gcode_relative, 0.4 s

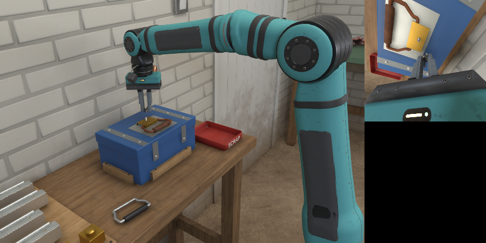R 729 -33 169, 0 0 -100, 81 59 0, 13. Camera -47 669 603, 60 -68 -43, -76 -64 -4

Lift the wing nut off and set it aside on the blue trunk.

G91 G1 X16.5 Y-17.7 Z-17.3 A-0.2 B0.0 C-7.4 S0.0
